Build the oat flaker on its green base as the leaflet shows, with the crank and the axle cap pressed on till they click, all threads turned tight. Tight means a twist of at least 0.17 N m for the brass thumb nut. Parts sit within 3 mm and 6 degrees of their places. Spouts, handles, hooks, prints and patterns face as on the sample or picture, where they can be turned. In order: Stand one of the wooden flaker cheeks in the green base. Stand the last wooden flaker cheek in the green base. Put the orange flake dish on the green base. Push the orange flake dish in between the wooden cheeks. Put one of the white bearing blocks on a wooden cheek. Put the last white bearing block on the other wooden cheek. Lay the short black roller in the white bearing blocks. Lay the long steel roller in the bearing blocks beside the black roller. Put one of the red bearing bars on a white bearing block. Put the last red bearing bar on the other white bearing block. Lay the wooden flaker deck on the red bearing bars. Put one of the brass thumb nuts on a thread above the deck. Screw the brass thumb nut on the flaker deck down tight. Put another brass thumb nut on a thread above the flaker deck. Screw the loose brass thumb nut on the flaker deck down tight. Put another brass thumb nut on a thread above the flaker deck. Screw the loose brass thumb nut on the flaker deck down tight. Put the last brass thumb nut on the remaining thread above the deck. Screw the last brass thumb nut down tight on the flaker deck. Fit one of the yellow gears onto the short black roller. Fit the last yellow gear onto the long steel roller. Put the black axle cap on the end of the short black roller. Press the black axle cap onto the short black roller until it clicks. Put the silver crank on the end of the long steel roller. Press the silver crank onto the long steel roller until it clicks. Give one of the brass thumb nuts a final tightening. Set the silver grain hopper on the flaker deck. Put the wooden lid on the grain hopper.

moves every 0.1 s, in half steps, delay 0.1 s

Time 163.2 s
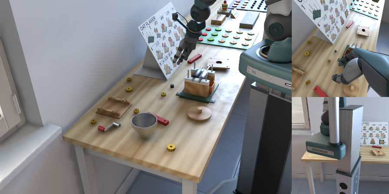C533 R525663563445577468536556574020t515522624i515571625m506543574e577528530

R442510482515452500500
R444510478515452500500
R445510477517450501500
R447510477518452499500
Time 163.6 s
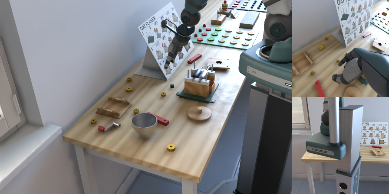C533 R514666559459582460506546588020t515522624i515571625m506543574e570531530

R447510477518452499500
R447510476518452499500
R446510473520452500500
R449510472519454501500
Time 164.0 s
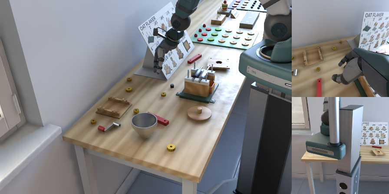C533 R503668554475588459473534590020t515522624i515571625m506543574e563535530

R449510472520454500500
R449510472520452500500
R450510470522454500500
R454510470522454500500
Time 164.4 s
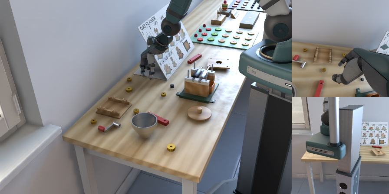C533 R493671549489594466443522579020t515522624i515571625m506543574e557539528

R455510468523454501500
R457512469523454501500
R458512467523454501500
R460510466523456501500
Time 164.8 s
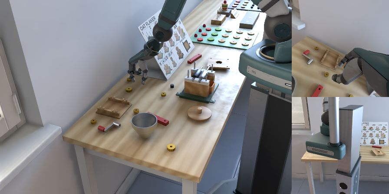C533 R483674543498598481418510557020t515522624i515571625m506543574e551542525

R460510466524456504500
R459512468526456505500
R459512468527456503500
R459512468527456503500
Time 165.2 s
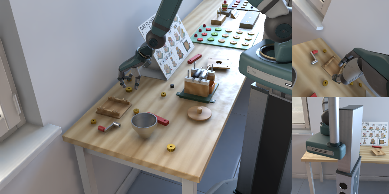C533 R475676537500600500404500528020t515522624i515571625m506543574e546546521

R459512468527456503500
R459514468527458503500
R459514468529458504500
R458514467530458506500
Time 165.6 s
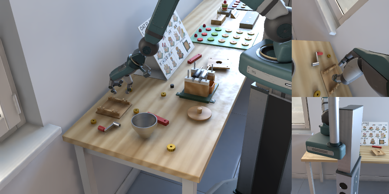C533 R466679532495598520400496495020t515522624i515571625m506543574e541551518

R457514469530460506500
R456514471530462506500
R460512472528464505500
R469510476523472503500
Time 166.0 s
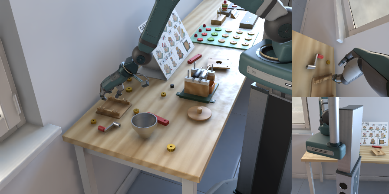C533 R456682526483591539406497465020t515522624i515571625m506543574e536557514

R477508484518480503500
R489504491510488502500
hold
R501500498
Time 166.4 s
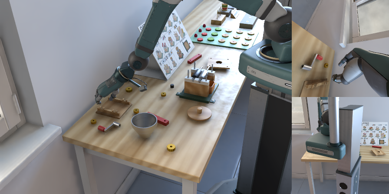C533 R452683524476586546412500453020t515522624i515571625m506543574e533560511

hold
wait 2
B497500502
B489500507
B478500516
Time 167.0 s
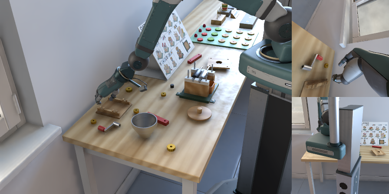C533 R452683524476586545412500453020t515522624i515571625m506543574e534560512

B466499526
R502498501 B455498535
B446498539
R502498501 B440497541
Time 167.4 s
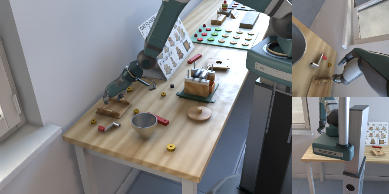C533 R461683523473586544415500447020t515522624i515571625m506543574e543560516

R502498501 B436497544
B435497545
B435497544
B437497543
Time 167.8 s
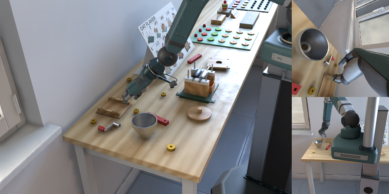C533 R480683523468586540422500437020t515522624i515571625m506543574e562560526

B441497539
B448497534
B457498526
B468499518
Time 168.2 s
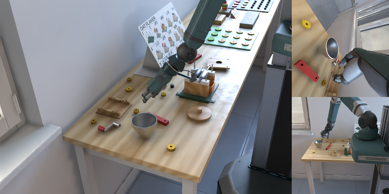C533 R498683524463586536431500428020t515522624i515571625m506543574e579560538

R498502499 B479499512
B491499506
R498502499
hold
